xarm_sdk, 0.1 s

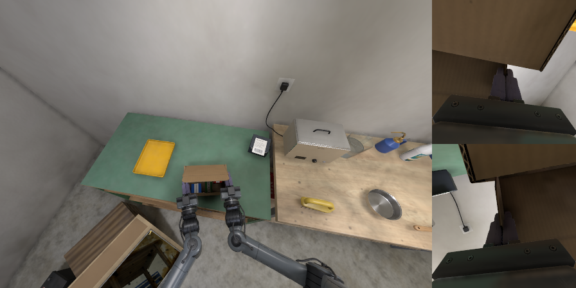R 468 -107 145, 100 -4 -7, 5 100 3, 6. L 467 113 139, 100 6 7, -6 100 -4, 5. Base. Camera 227 -10 874, 51 -8 -86, -15 -99 0
right.set_servo_cartesian([467.7, -107.0, 145.5, 152.0, 85.7, 149.3])
right.set_gripper_position(58)
left.set_servo_cartesian([466.9, 112.8, 139.0, -30.2, 85.2, -26.9])
left.set_gripper_position(47)
base.move(0.0, 0.0, 0.0)

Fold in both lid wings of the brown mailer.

right.set_servo_cartesian([462.6, -107.5, 131.6, 82.6, 87.9, 81.0])
right.set_gripper_position(221)
left.set_servo_cartesian([461.9, 112.7, 130.9, -11.8, 80.5, -9.1])
left.set_gripper_position(0)
base.move(0.0, -0.1, 0.0)
